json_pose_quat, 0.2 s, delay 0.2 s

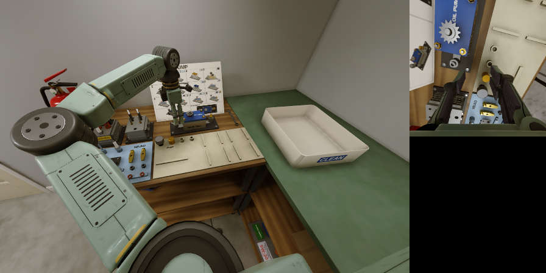R 766 -42 130, 0 0 -100, -99 -16 0, 51. Camera 234 -23 512, 68 -20 -70, -28 -96 0
{"arm": {"position": [0.766, -0.042, 0.130], "rotation": [0.002, -0.762, 0.647, -0.001], "gripper": 0.051}}

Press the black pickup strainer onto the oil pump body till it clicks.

{"arm": {"position": [0.737, 0.047, 0.107], "rotation": [0.001, -0.796, 0.606, 0.000]}}
